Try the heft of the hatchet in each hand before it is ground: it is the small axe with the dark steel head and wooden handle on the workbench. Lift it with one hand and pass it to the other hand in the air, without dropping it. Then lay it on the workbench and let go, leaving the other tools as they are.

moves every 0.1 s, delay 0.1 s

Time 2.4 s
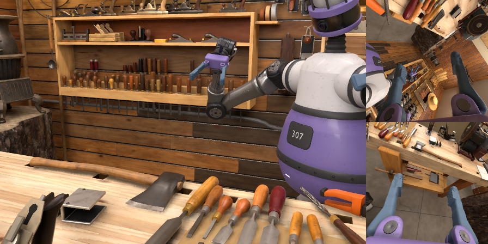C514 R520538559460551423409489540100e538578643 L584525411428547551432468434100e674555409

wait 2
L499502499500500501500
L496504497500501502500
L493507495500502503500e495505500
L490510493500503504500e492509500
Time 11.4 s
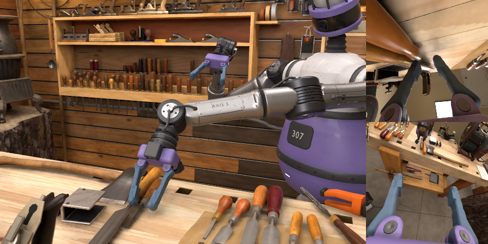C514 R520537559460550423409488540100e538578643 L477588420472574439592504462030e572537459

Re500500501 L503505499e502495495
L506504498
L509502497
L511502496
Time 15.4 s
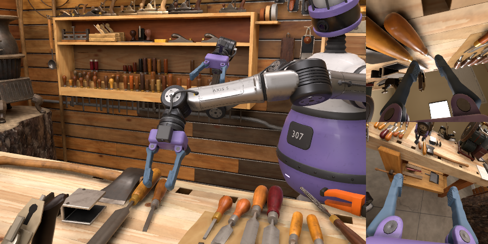C514 R520538559460551424409489540100e538578643 L485582431482575436596500472036e574526456

L496500496499499501500
hold
hold
hold
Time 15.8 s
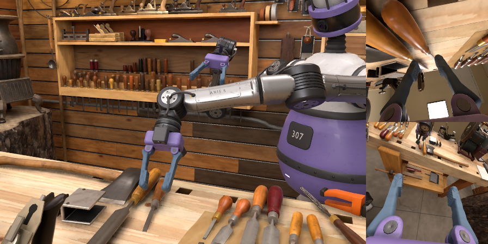C514 R520538559460551423409489540100e538578643 L483582430483574435597500474036e572530460

L500502499500499500493
L500504499500498500500
L499509500500497500500
L499512499500496500500
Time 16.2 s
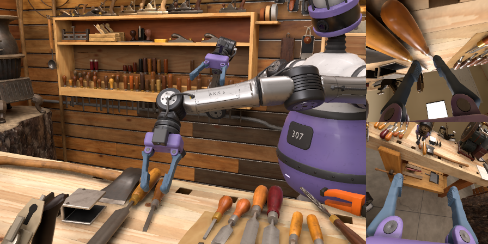C514 R520538559460551423409489540100e538578643 L483583429484574435597500476029e572531460

L499514499
L499513500
L500509500
L500506500
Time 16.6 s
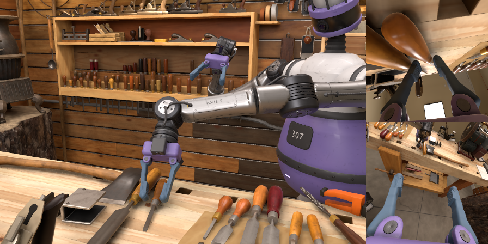C514 R520538559460551423409489540100e538578643 L483589429486574435598500479029e570536465

hold
hold
L500500500500500500471
hold
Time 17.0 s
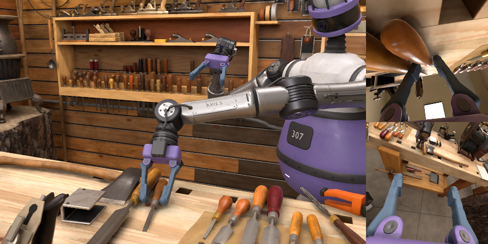C514 R520538559460551423409489540100e538578643 L483590429486574435598500479029e570537465

hold
hold
L500499501
L501495500
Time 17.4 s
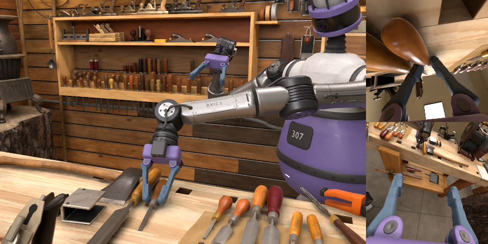C514 R520538559460551423409489540100e538578643 L483590429486574435598500479017e570537465

L502491499
L510491496500502500500e509476475
L519494493500504500500e517470458
L526497490501505500500e522471455
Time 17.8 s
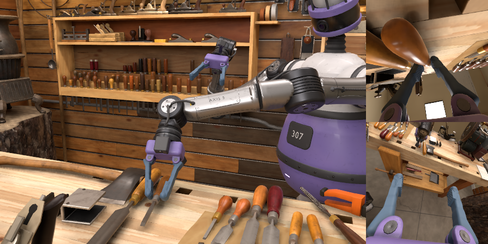C514 R519538559460551423409489540100e538578643 L486587428484574434597500477017e572532460

L528499490501506499500
L529499490501506499500
L529499490501506500500
L528500490500505500500
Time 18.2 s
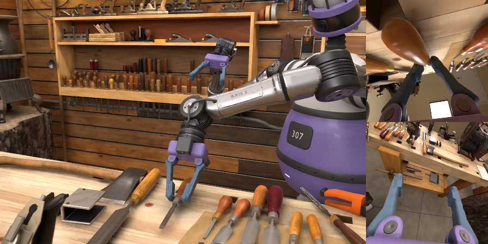C514 R520538559460550423409489540100e538578643 L498586424478574437595500468017e582521442

L526501491500505499500e524496473
L521503493e519503478
L515506494e513503486
L508507497e505503494
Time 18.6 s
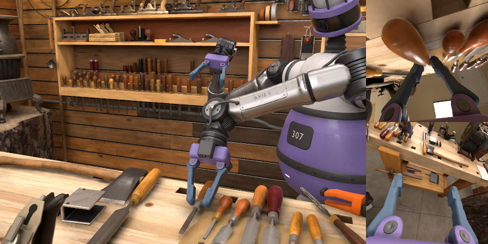C514 R520537559460551423409489540100e538578643 L508587420475574438593500462017e593518430

L503506499e501501499
hold
L500501501
hold
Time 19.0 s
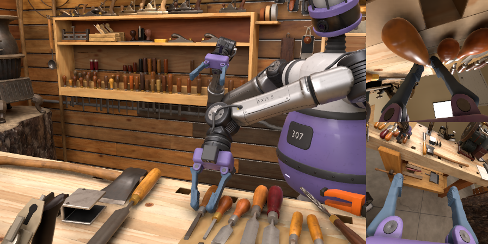C514 R520538559460551423409489540100e538578643 L510590419475574438593500463017e594519428

L500500500
L500500500500500500510
L500500500500500500508
L500500500
hold
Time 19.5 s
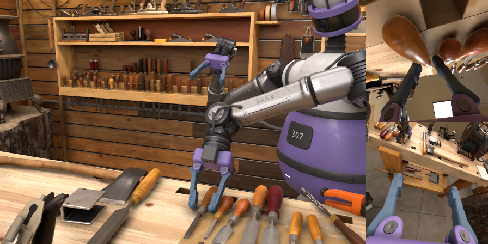C514 R520538559460551423409489540100e538578643 L510590420475574438593500462028e594519429

hold
L500496500
L500491500
L500482500
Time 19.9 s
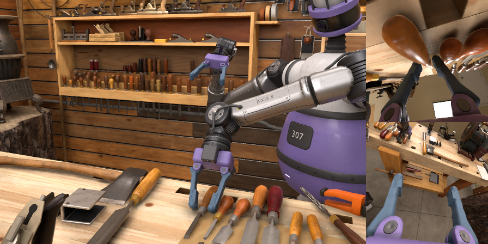C514 R520538559460551423409489540100e538578643 L510589419475574438593499462026e594519429

L498474501500500501500
L487474503500499502500
L475479505500499504505
L466489508499498505500
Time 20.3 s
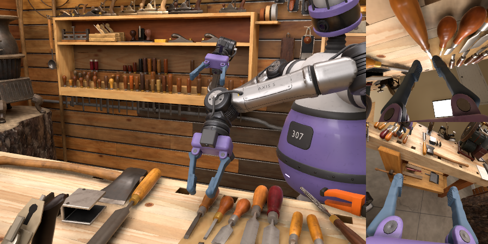C514 R520537559460550423409488540100e538578643 L507579420474574438593501463026e594515429

L462496509499498505500
L460499509499499506500
L460499509499499506500e473514533
L463499508499498505500e475515536
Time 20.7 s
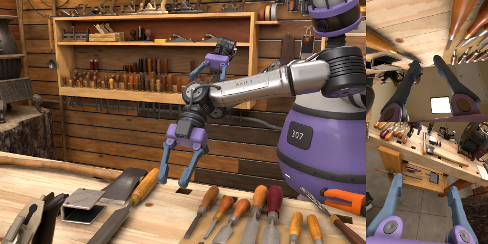C514 R520538559460551424409489540100e538578643 L491576424470571436593508465031e584520440

L466500508499499505500
L471502506499499505500
L476505505499499504500
L483509504
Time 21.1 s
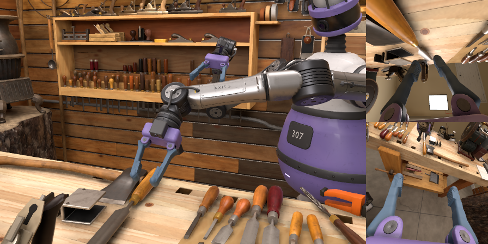C514 R520538559460551424409489540100e538578643 L477576427468569435594514468031e574528456

L490514502
L494517500
L497518500499500501500
L499516500
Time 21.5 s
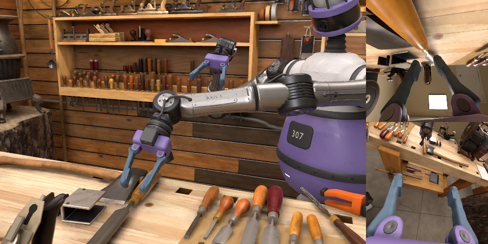C514 R520538559460551424409489540100e538578643 L471582428467568435594515468031e570537467

L500514500
L500511500
L500506500
L503503499500501498500
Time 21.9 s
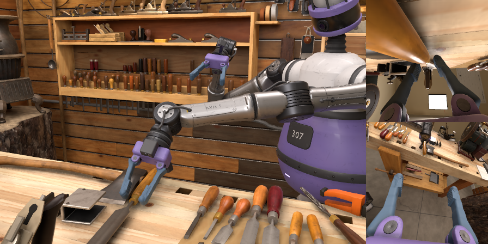C514 R520538559460551423409489540100e538578643 L471588428466567434593516468031e569541469

L507502497500501495500
L511501495500501493500
L513502494500501491500
L512502494500501491500
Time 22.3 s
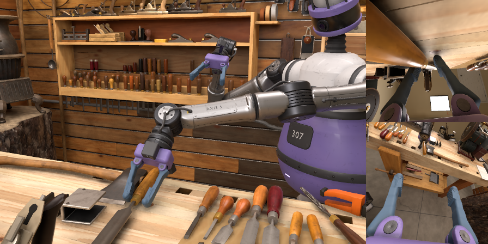C514 R520538559460551423409489540100e538578643 L474589427470569435594510467031e570540465

L509502496500501493500
L505501498
L502500499500500499500
L501500500
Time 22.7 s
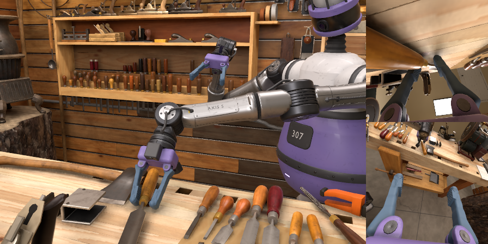C514 R520538559460551423409489540100e538578643 L478590425476572435594500465031e571539463

L500500500500500500469
L500500500
hold
hold
